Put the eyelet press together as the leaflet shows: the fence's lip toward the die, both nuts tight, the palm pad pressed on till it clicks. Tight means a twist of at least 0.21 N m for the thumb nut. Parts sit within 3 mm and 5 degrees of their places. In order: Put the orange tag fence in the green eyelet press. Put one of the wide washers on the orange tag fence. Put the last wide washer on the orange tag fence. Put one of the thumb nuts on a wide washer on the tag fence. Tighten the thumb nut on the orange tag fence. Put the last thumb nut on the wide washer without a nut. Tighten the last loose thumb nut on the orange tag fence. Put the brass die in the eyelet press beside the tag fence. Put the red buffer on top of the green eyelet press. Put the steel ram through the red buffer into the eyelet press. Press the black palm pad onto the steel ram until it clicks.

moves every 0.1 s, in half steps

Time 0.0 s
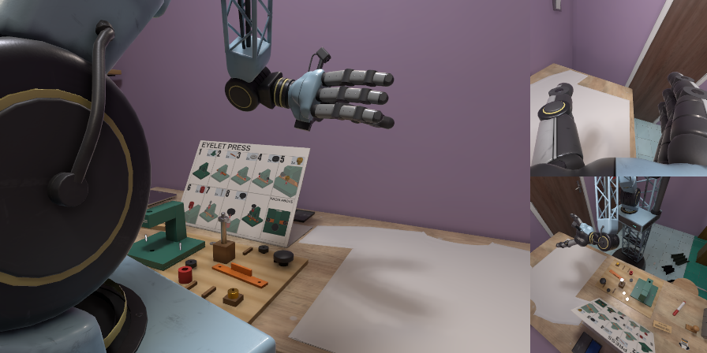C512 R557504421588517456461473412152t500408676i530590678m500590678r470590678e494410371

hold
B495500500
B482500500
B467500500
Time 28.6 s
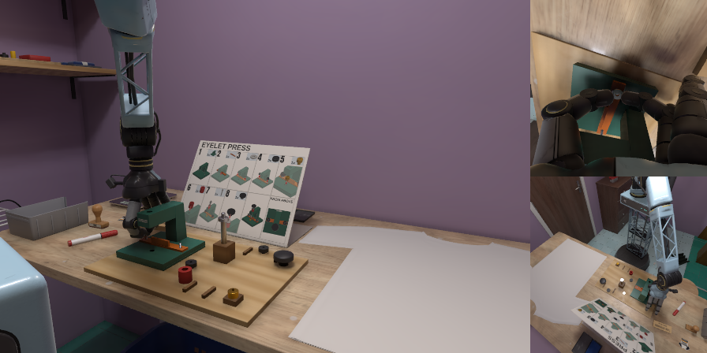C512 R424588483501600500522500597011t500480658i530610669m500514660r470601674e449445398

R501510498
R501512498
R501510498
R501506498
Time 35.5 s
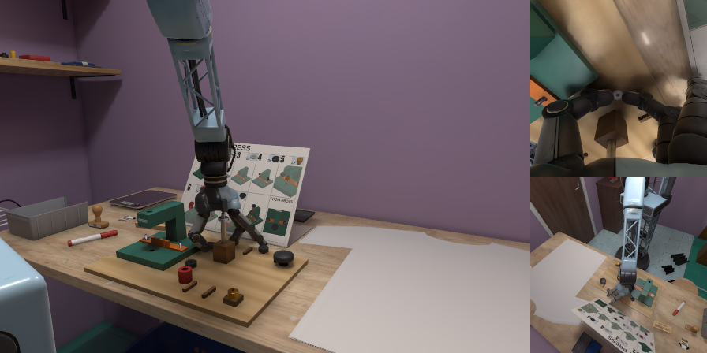C512 R474597478504600501590496542011t500481658i530614666m500515660r470613666e465446396

Ri500492505r500494504
hold
Ri500498501r500494504
R500502500i500496502
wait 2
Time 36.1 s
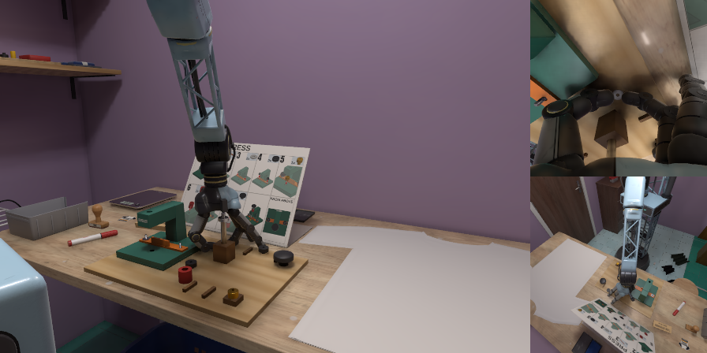C512 R474597478504600501590496543011t500481658i530604672m500515660r470608670e465446396

R500492500i500496502
R499484497
R485474490499498502500
R467468479499492502500
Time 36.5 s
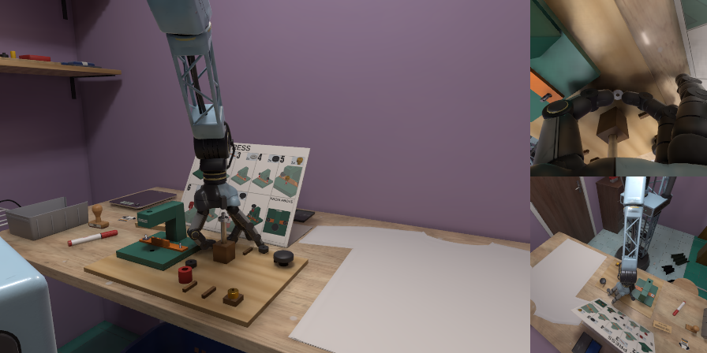C512 R473594477503600501590497543011t500481658i530601674m500515660r470605672e465443395

R450462473499480502500
R440460467497468501500
R436456465497464503500
R439456469497464503500
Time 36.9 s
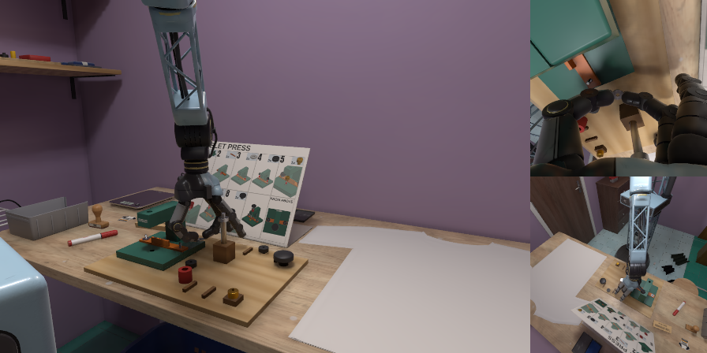C512 R461586471502600501580498560011t500481658i530600674m500515660r470605672e461433391

R450464475499470504500
R462478482499478502500
R478496490
R493512497497496501500
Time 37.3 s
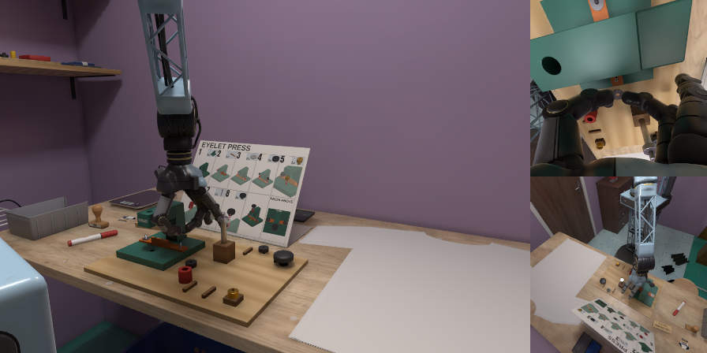C512 R453581467501600501569499573011t500481658i530600674m500515660r470605672e460427388

R500512500
R502506501
hold
hold
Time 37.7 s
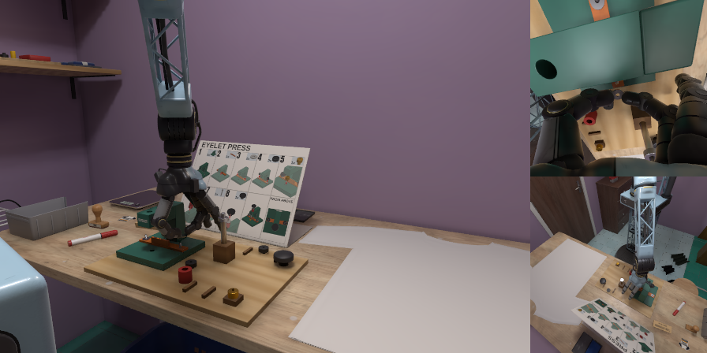C512 R453582467500600500568500573011t500481658i530600674m500515660r470605672e460428389

R500502500
R498504499
R496506500
R495506502
